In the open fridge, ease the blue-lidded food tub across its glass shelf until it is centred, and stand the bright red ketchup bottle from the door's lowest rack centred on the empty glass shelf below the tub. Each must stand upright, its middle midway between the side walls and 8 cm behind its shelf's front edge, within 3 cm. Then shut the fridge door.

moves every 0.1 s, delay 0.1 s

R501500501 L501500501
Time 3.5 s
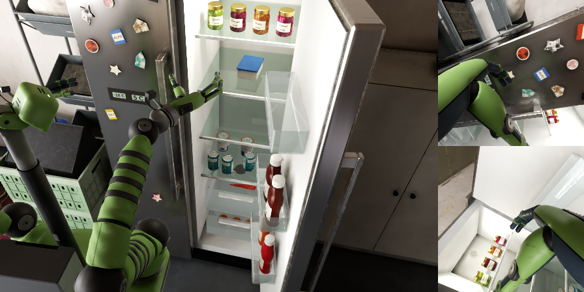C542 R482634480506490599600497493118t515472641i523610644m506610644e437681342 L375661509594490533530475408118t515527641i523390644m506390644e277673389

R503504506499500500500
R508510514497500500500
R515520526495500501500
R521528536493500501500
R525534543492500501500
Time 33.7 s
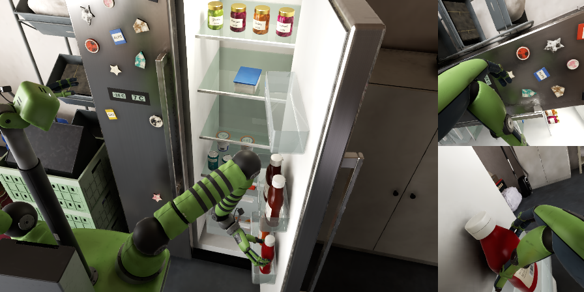C542 R551827455586550495494500400086t513490644i523591644m506590644e525714468 L375662510594490533530475408118t515527641i523390644m506390644e277673389

R493450500t504519505m500490498e488455482
R493446500t505514502i499487498m500495499e485450479
R492448500t501507500i500496499m500496500e482451479
R493455500t499502499i501500500m500498500
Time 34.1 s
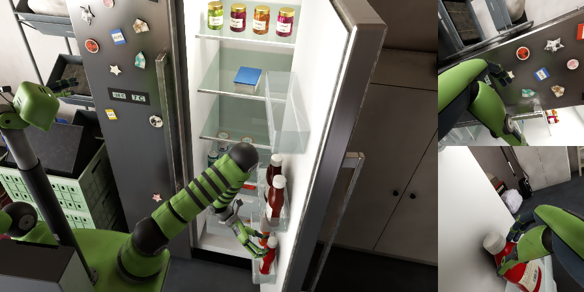C542 R549812455586550495494500400052t516509648i522573642m506580642e521700463 L375661510594490533530475408118t515527641i523390644m506390644e277673389

R495468500t499509500i500493499m500491500
R498483500t500510500i500491499m500490499
Rt500512500i499490498m500490499
Rt499494498i501504502m500501501
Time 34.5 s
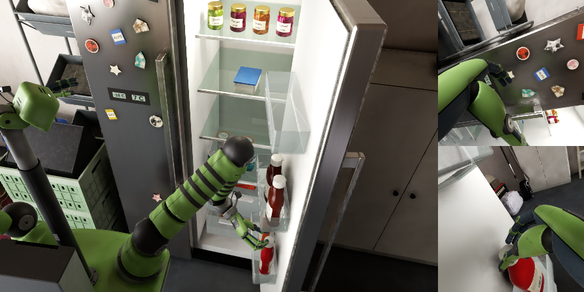C542 R548801455586550495494500400034t516519648i522565642m506571642e516689458 L375661510594490533530475408118t515527641i523390644m506390644e277673389

Rt499497499i501501503m500499502
Rt500501499i501500502m500498502
Rt500504500m500501501
Rt500504500i500495500
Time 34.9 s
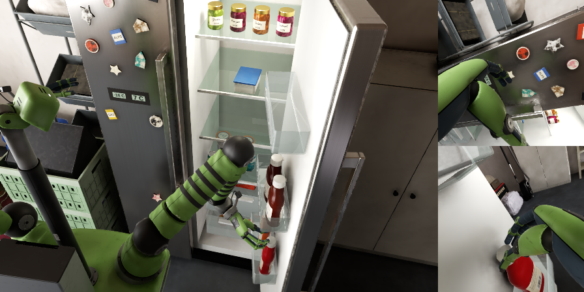C542 R548801455586550495494500400033t515519647i523565644m506569644e516689458 L375661510594490533530475408118t515527641i523390644m506390644e277673389

Rt500504500i500495500
Rt500504500
Rt500504500i500495500
Rt500504500i500495500
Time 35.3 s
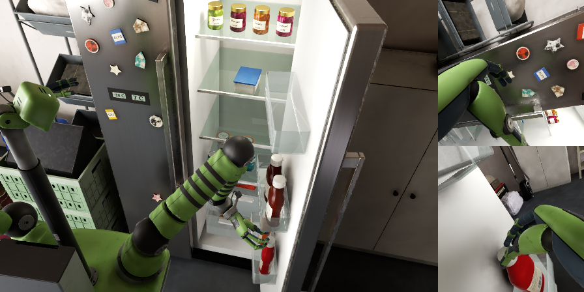C542 R548801455586550495494500400028t515523647i523560644m506572644e516689458 L375661510594490533530475408118t515527641i523390644m506390644e277673389

Rt500504500i500495500
Rt500504500i500495500
Rt500503499i500495500
Rt500503499i500495500
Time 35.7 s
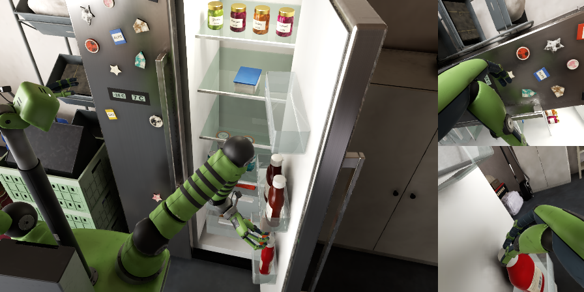C542 R548801455586550495494500400020t515528647i523554644m506572644e516689458 L375661510594490533530475408118t515527641i523390644m506390644e277673389

Rt500504500i500495500
Rt500505500i500495500
Rt500505500i500495500
Rt500503499i500496500
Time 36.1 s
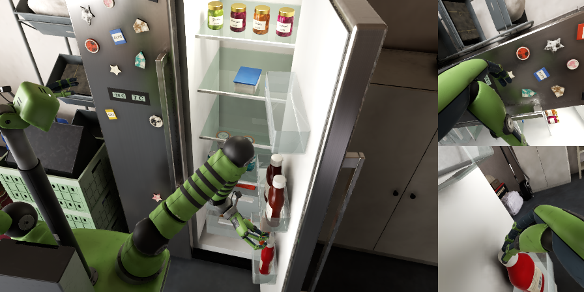C542 R548802455586550495494500400012t515533646i523548644m506572644e516689458 L375661510594490533530475408118t515527641i523390644m506390644e277673389

Rt500503499
Rt500503499
Rt500506500i499495498m500497499
Rt500501500i500498499m500499500
Rt500502500m500495500
Rm500495500
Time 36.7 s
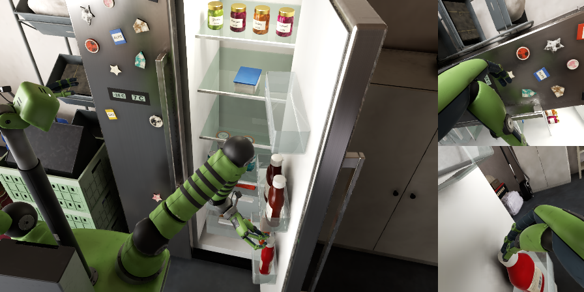C542 R548801455586550495494500400007t515535646i524545644m506571644e516689458 L375661510594490533530475408118t515527641i523390644m506390644e277673389

Rm500495500
Rt500499500m500499500
Rt500503500i498496499
R496499500t500501501i499499500m500501500
R488498500t500484504i503517502m500511500
R479501500t501465502i502540502m500524500
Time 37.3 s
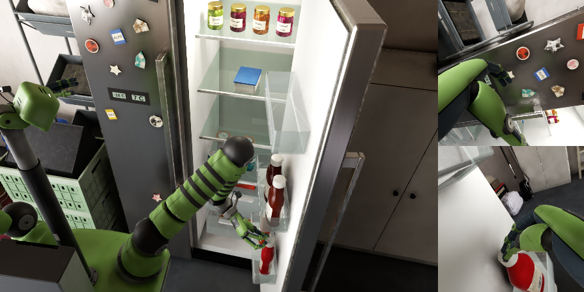C542 R548801455586550495494500400006t514535646i523545644m506568644e516689458 L375661510594490533530475408118t515527641i523390644m506390644e277673389

R475508499t501457498i500547500m500527500
R477518498t501464494i498536497m500520499
R484526498t500477495i498518497
R490532497t499487496
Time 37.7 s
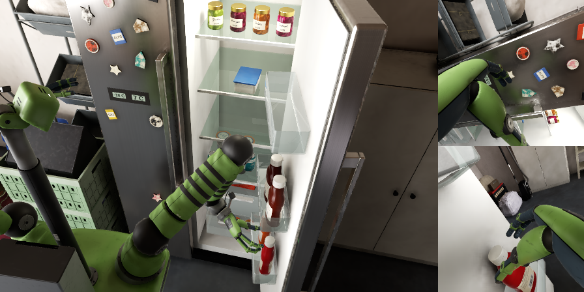C542 R541804455586550495494500400084t515494646i524591645m506595644e516691462 L375661510594490533530475408118t515527641i523390644m506390644e277673389

R495534497i499502500e512536517
R496534497
R497530497t500499500
R497523498t500497499i500503500m500503500
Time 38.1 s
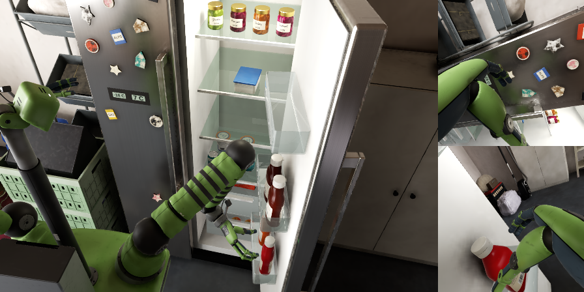C542 R538815454586550495494500400101t515482644i523598644m506598643e520703468 L375661510594490533530475408118t515527641i523390644m506390644e277673389

R498513498t500498499
R499505499
hold
Rm500501500
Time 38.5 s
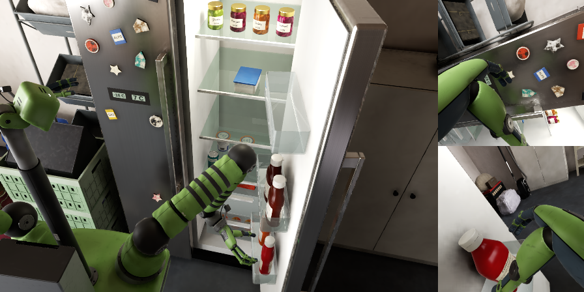C542 R537821454586550495494500400105t515480643i523601644m506601643e521709471 L375662510594490533530475408118t515527641i523390644m506390644e277673389

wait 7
R499500499
hold
hold
hold
R504501501500504500500
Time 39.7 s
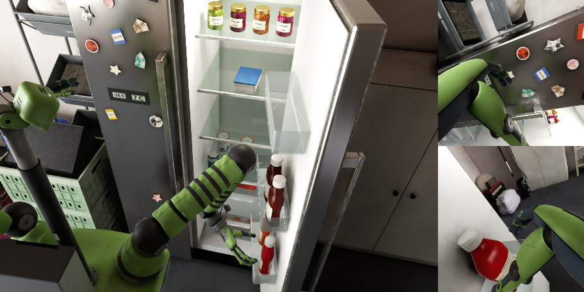C542 R537821454586550495494500400105t515481643i523601644m506601643e521710471 L375661510594490533530475408118t515527641i523390644m506390644e277673389

R508504503500509500500
R514507505500515500500
R517510506500517500500
R519511504500515500500
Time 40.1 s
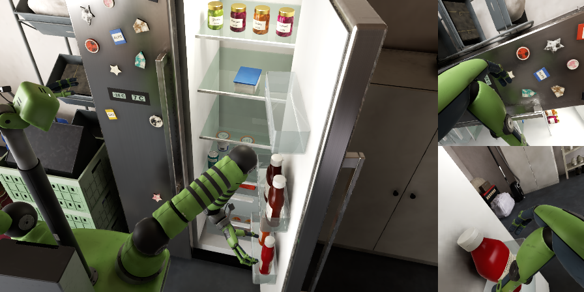C542 R540823454585550485483500401105t515481643i523601644m506601643e522710471 L375662510594490533530475408118t515527641i523390644m506390644e277673389

R520511501500511500500
R520511497e509511493
R520511495e509510492
R520511494
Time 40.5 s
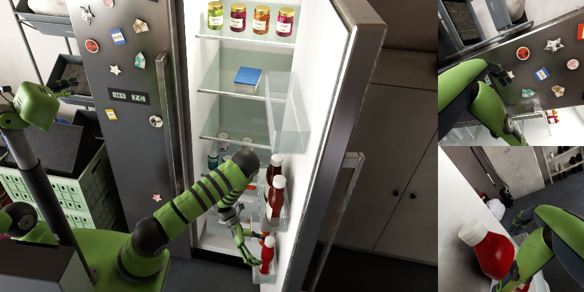C542 R547827454583550474471499404105t515481643i523601644m506601643e524714469 L375662510594490533530475408118t515527641i523390644m506390644e277673389

R518510494
R512507496
R506503497
hold
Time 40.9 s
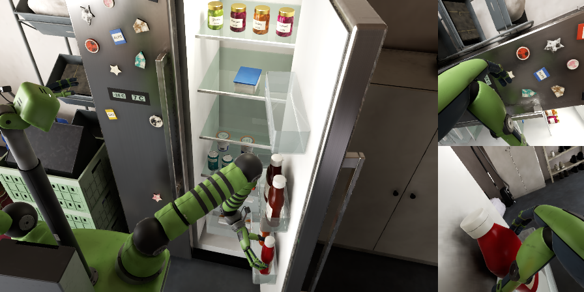C542 R553831453583550474471499404105t515481643i523601644m506601643e526717467 L375661510594490533530475408118t515527641i523390644m506390644e277673389

Rt500502500i500498500m500497500
Rt500504500i500496500m500495500
Ri500496500m500495500
Rt500503502i500496500m500495500
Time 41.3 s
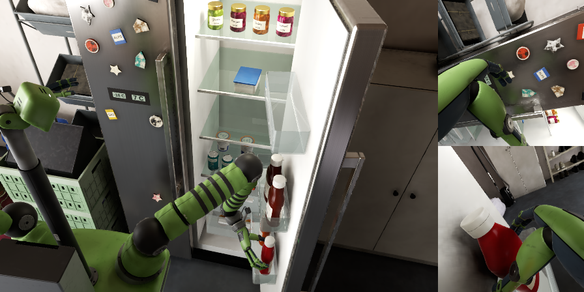C542 R553831452583550474471499404099t515484643i523598644m506598643e527717467 L375661510594490533530475408118t515527641i523390644m506390644e277673389

Rt500503500i500496500m500495501
Rt500502500i500496500m500495500
Rt500502500i500495500m500495500
Rt500503499i500495500m500495500
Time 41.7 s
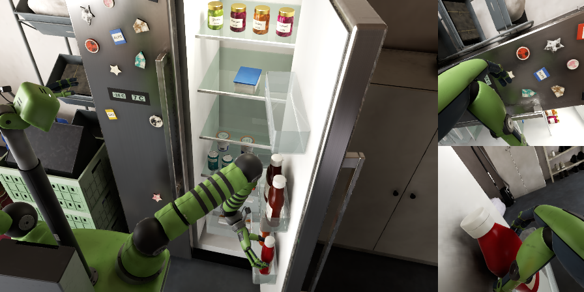C542 R553831452583550474471500404091t515487644i523593644m506592644e527717467 L375662510594490533530475408118t515527641i523390644m506390644e277673389

Ri500495500m500495500
Rt500505498i500495500m500495500
Rt500503502i500499500m500499500
Rt501515507i499492500m500495499
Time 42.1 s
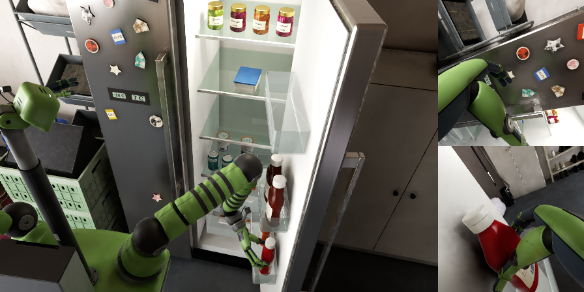C542 R553831453583550475471500404092t515483641i523591644m506590644e527717467 L375662510594490533530475408118t515527641i523390644m506390644e277673389

Rt501526508i499484498m500490498
Rt501533506i499479497m500487498
Ri499479497
Rt501527503i498479497m500487498
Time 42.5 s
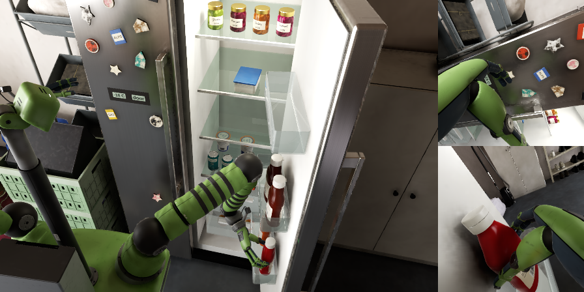C542 R553831453583550474471499404080t514493647i523588644m506588644e527717467 L375662510594490533530475408118t515527641i523390644m506390644e277673389

Ri498478497
hold
hold
R498489499
R496476500i499479497
